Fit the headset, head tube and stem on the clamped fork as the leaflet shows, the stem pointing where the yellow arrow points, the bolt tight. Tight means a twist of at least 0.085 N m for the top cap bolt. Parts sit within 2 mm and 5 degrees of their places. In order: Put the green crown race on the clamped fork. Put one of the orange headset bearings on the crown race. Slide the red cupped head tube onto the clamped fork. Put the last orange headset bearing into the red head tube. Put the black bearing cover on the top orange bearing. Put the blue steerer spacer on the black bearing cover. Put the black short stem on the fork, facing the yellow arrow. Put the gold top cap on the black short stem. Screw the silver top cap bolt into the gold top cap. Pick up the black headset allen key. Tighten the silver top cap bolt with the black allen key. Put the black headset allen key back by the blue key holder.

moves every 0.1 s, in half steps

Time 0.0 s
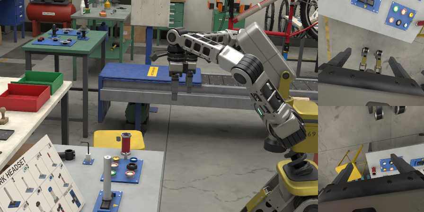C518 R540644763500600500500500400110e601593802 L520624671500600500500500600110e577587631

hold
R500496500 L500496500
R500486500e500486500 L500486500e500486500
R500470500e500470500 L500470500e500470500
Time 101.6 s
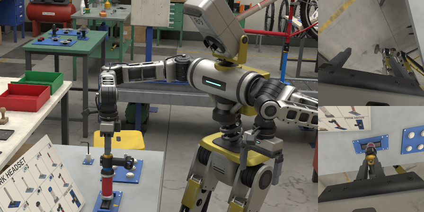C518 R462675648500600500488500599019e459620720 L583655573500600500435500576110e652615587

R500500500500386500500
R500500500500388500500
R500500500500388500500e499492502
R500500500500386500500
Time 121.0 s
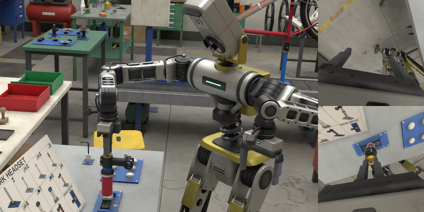C518 R462675648500600500509500600018e459621720 L583655574500600500435500576110e652615587

R500500500500386500500e499492502
R500500500500386500500
R500498500500388500500
R500500500500388500500
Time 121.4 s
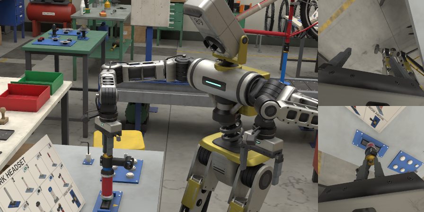C518 R462675648500600501433500574018e458620720 L583655573500600500435500576110e652615587

R500500500498386499500
R500500500498394499483e499492502
R500500500500434500500
R500500500500476500500
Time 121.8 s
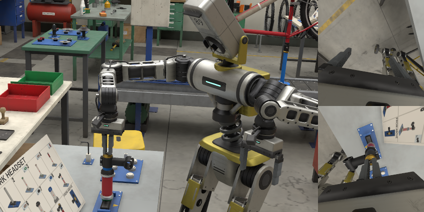C518 R462675648500600500401500513009e458619720 L583655573500600500435500576110e652615587

R500500500500496500500
hold
hold
R500500500500546500500
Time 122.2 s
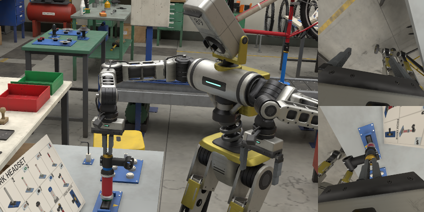C518 R462675648500600500401500515009e458619720 L583655573500600500435500576110e652615587

R500500500500592500500
R500500500500612500500
R500500500500614500500e500500500
R500500500500614500500
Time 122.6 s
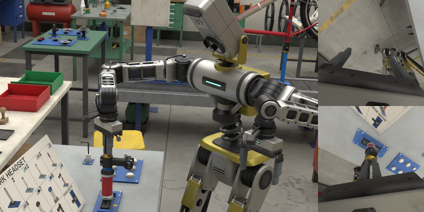C518 R462675648500600500443500582009e458620720 L583655573500600500435500576110e652615587

R500500500500612500500
R500500500500612500500
R500500500500614500500
R500500500500614500500e500502500
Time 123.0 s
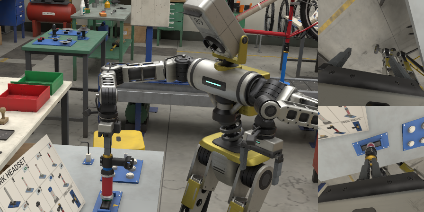C518 R462675648500600500522500597009e459621720 L583655573500600500435500576110e652615587

R500500500500612500500
R500500500500612500500
R500500500500614500500e500500500
R500500500500614500500
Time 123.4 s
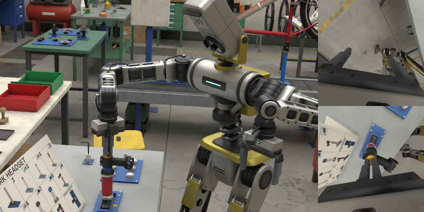C518 R462676648500600500587500549009e459621720 L583655573500600500435500576110e652615587

R500498500500612500500
R500498500500612500500
R500498500500614500500
R500498500500614500500e500502500
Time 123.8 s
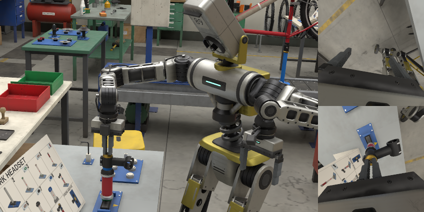C518 R462676648500600500595500469009e459623720 L583655573500600500435500576110e652615587

R500498500500612500500
R500498500500612500500
R500498500500614500500
R500498500500614500500e501504498
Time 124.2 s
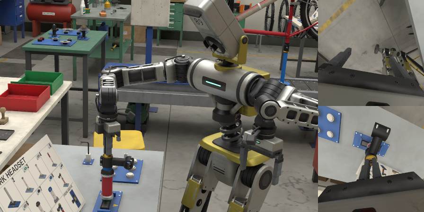C518 R462676648500600500541500409009e459624720 L583655573500600500435500576110e652615587

R500498500500614500500
R500498500500612500500
R500498500500612500500e500502500
R500498500500614500500
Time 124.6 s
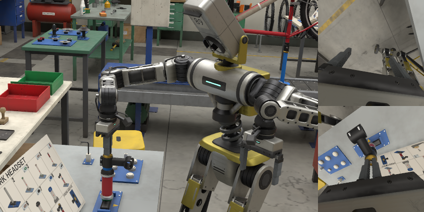C518 R462676648500600500460500408009e459625720 L583655574500600500435500576110e652615587

R500498500500614500500
R500498500500612500500
R500498500500606500510
R500498500500568500509e500500500
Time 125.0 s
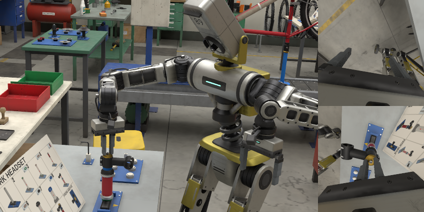C518 R462675648500600500407500463019e460627720 L583655573500600500435500576110e652615587

hold
hold
R502502501500492500500
R502502501500456500500
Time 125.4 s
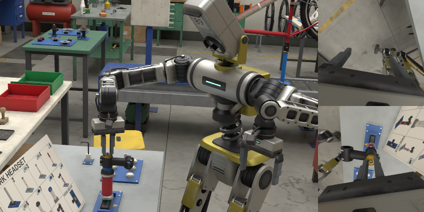C518 R462675648500600500408500461018e460627720 L583655573500600500435500576110e652615587

R500502500500416500500
R500500500500398500500
R500500500500394500500e497486501
R500500500500392500500
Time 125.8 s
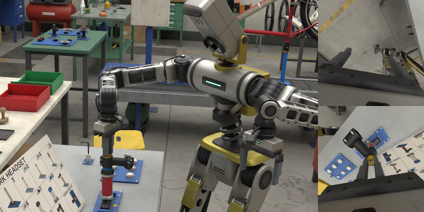C518 R462676648500600500458500409018e459626720 L583655573500600500435500576110e652615587

R500500500500392500500
R500500500500394500500
R500500500500394500500
R500500500500392500500
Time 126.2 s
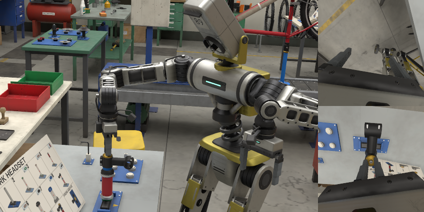C518 R462676648500600500535500406018e459624720 L583655573500600500435500576110e652615587

R500500500500392500500e498490499
R500500500500394500500
R500500500500394500500
R500500500500392500500
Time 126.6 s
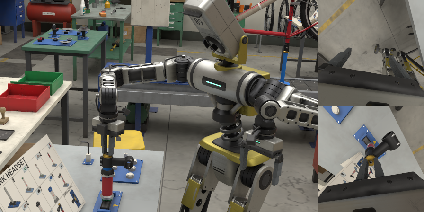C518 R463676648500600500591500459018e459623720 L583655573500600500435500576110e652615587

R500500500500392500500
R500500500500394500500e499492497
R500500500500394500500
R500500500500392500500
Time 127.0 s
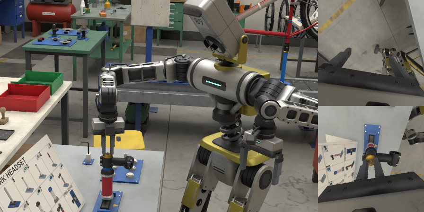C518 R463676648500600500593500536018e459622720 L583655573500600500435500576110e652615587

R500500500500392500500
R500500500500392500500e498488499
R500500500500394500500
R500500500500394500500
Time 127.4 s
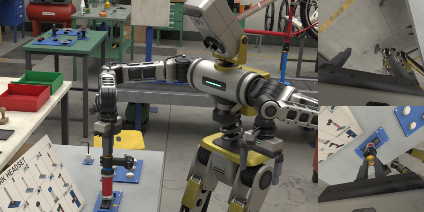C518 R463676648500600500540500591018e459621720 L583655573500600500435500576110e652615587

R500500500500400500482
R500500500500436500500
R500500500500476500500
hold
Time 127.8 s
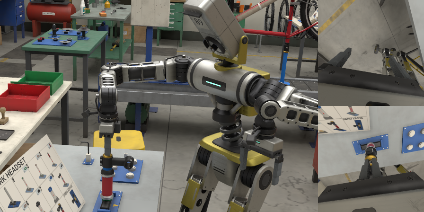C518 R462676648500600500503500600009e459621720 L583655573500600500435500576110e652615587

hold
hold
R500500500500544500500
R500500500500588500500e500498500
R500500500500606500500
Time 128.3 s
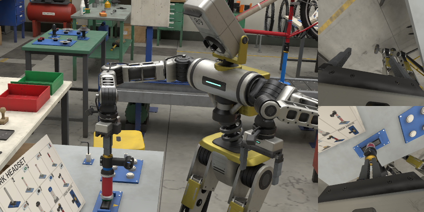C518 R462676648500600500543500590009e459621720 L583655573500600500435500576110e652615587

R500500500500606500500
R500500500500606500500
R500500500500608500500
R500500500500608500500e500500500
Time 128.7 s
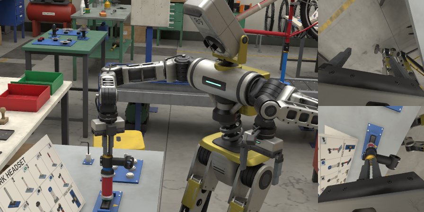C518 R462676648500600500594500533009e459622720 L583655573500600500435500576110e652615587

R500500500500606500500
R500498500500606500500
R500498500500608500500
R500498500500608500500
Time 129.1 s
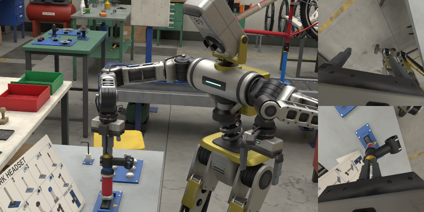C518 R462676648500600500590500457009e459623720 L583655573500600500435500576110e652615587

R500498500500608500500e500502500
R500498500500608500500
R500498500500608500500
R500498500500606500500
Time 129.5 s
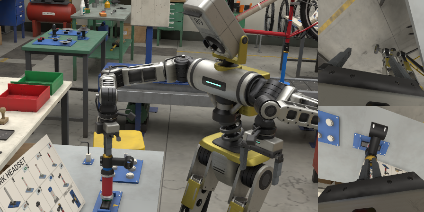C518 R462676648500600500533500406009e459624720 L583655573500600500435500576110e652615587

R500498500500606500500e500500500
R500498500500608500500
R500498500500608500500
R500498500500608500500
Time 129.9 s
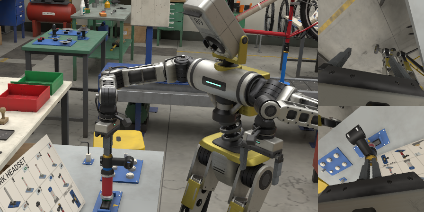C518 R462676648500600500457500410009e459625720 L583655573500600500435500576110e652615587

R500498500500608500500
R500498500500608500500e501504498
R500498500500600500500
R500498500499564502500
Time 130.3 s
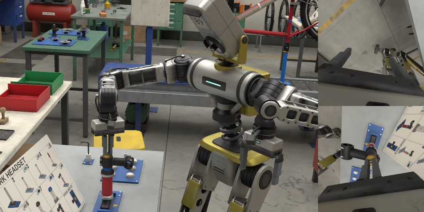C518 R462676648500600500408500462009e460627720 L583655573500600500435500576110e652615587

R500498500499526502500
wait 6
R500496500
hold
hold
R500496500500500500518
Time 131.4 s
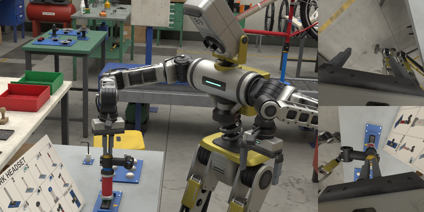C518 R462676648500600500406500467009e460627720 L583655573500600500435500576110e652615587

hold
hold
hold
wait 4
R500504500
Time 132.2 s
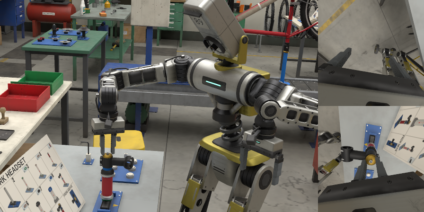C518 R462675648500600500406500467027e460627720 L583655573500600500435500576110e652615587

hold
hold
hold
R499482509500496500500
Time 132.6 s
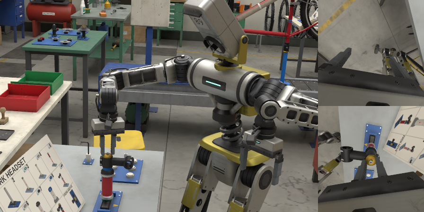C518 R462676648500600500406500467027e460627720 L583655573500600500435500576110e652615587

R493468522500492500500
R484478551500484500500
R473502583501474498500
R467516600501466498500
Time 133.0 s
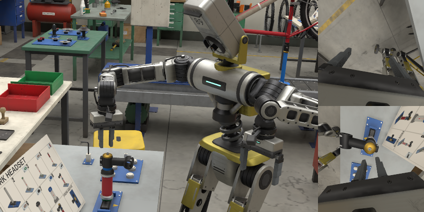C518 R459672659500600500410500456027e459625731 L583655573500600500435500576110e652615587

R466518604500464500500e510488602
R469518604500464500500
R467518603500466500500
R466518604500466500500
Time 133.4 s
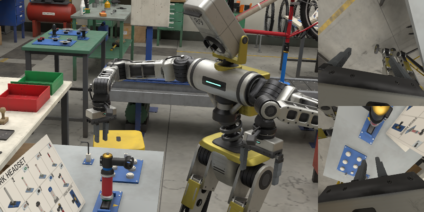C518 R452676681500600499425500434027e462623752 L583655573500600500435500576110e652615587

R466518604502464501500
R467520603503464499500
R467524603501464498500
R466530602500464500500
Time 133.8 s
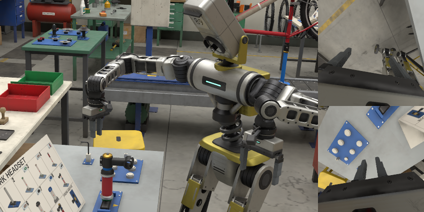C518 R445681703500600500445500417027e471619770 L583655573500600500435500576110e652615587

R467534600500464500500
R469540596500466500500
R469544596500466500500
R469546596502464501500
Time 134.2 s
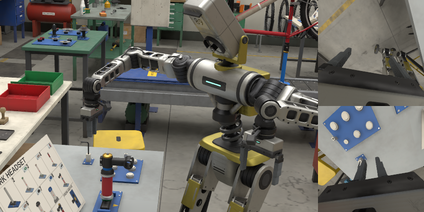C518 R438689724500600500468500405027e479615780 L583655573500600500435500576110e652615587

R470544595502464501500
R472540584500468500500
R476538570500474500500
R485536545500482500500
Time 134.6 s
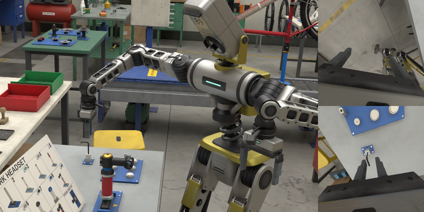C518 R432698742500600500490500400027e482613784 L583655574500600500435500576110e652615587

R495534523
R498522506
hold
hold
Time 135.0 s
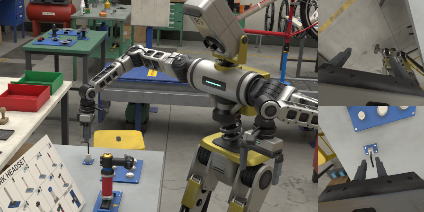C518 R431703745500600500494500400027e481614783 L583655573500600500435500576110e652615587

hold
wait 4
R500512500500498500500
R501526498
R501534498
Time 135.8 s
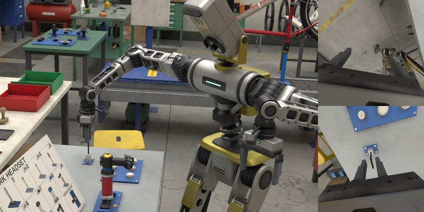C518 R431705745500600500495500400027e481615782 L583655573500600500435500576110e652615587

R500534500
R500532500
R499526502
R500516500
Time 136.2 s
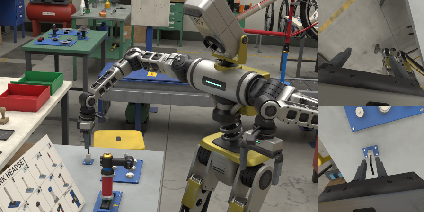C518 R431712745500600500495500400027e479617780 L583655573500600500435500576110e652615587

hold
hold
R499498502500500500492
hold
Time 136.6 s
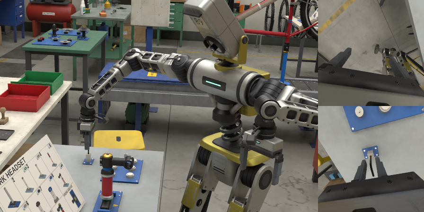C518 R431713745500600500495500400022e479617780 L583655573500600500435500576110e652615587

R500500500500500500492
R500500500500500500492
R500500500500500500494
R500500500500500500496
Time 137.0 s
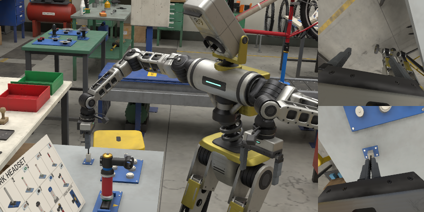C518 R431712745500600500495500400006e479617780 L583655573500600500435500576110e652615587

R500500500500500500497
hold
hold
hold
R500480500
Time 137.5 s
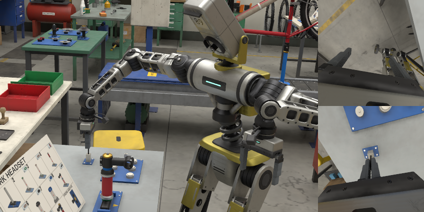C518 R431712745500600500495500400005e479617780 L583655573500600500435500576110e652615587

R500460500
R501448498
R502448494500496500500
R509448468500478500500
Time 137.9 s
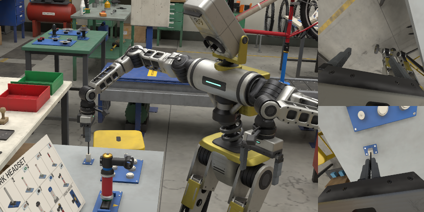C518 R431703744500600500496500400005e481614783 L583655574500600500435500576110e652615587

R519448441500456500500
R528450420500438500500
R530452410500430500500
R530454405500426500500
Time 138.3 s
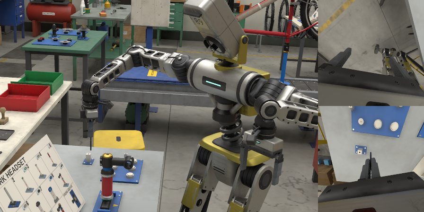C518 R436692729500600500536500407005e480614782 L583655573500600500435500576110e652615587

R530454405500426500500
R530454405500428500500e464516460
R530454405501428498500e461510453
R530452405501426498500e459510445
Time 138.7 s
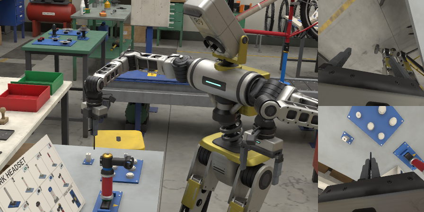C518 R443682709500600500579500439005e473618773 L583655574500600500435500576110e652615587

R532454406500426500500e461514439
R533454405500428500500
R532452406500428500500
R530452405500428500500
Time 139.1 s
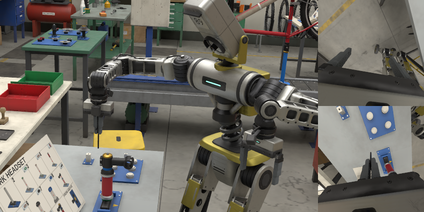C518 R450672688499600500599501489005e465620759 L583655573500600500435500576110e652615587

R532454406500428500500
R532454406500428500500
R530454405500426500500
R530454405500426500500
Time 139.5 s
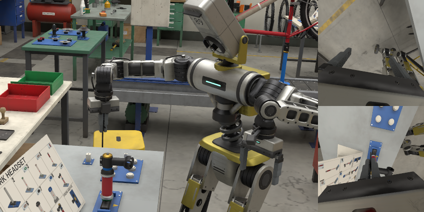C518 R456662668499600501591500542005e459620739 L583655574500600500435500576110e652615587

R531454408500428500500e492476402
R530460417500436500500e499476413
R524470430498446499500e502470430
R515498455498466499500e502474463
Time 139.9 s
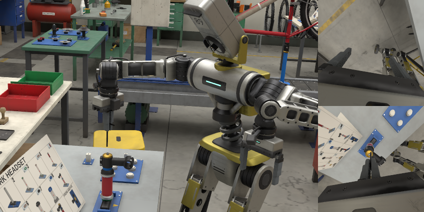C518 R462653650500600501561500579005e458614720 L583655573500600500435500576110e652615587

R507520478500484500500
R502520494500494500500
hold
hold
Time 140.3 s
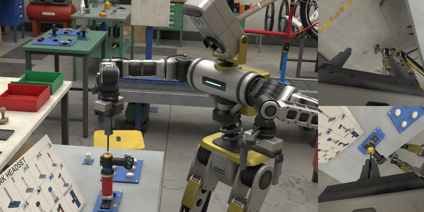C518 R463656648500600501554500584005e458614718 L583655573500600500435500576110e652615587

R500500500
hold
R500506500
R499510502
R499512502
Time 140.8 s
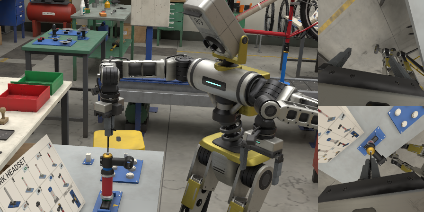C518 R463657648500600501555500584005e458614718 L583655573500600500435500576110e652615587

R500510500500502500500
R499506497500512500500
R499504497500524500500
R501504498498532499500
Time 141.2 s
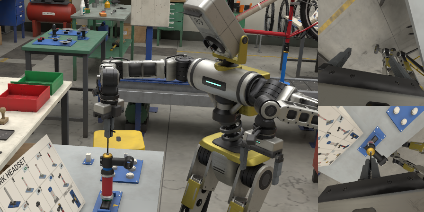C518 R463658648500600501562500579005e458615718 L583655574500600500435500576110e652615587

R501504498498532499500
R500504500500532500500
R499504502500532500500
R497504501500532500500
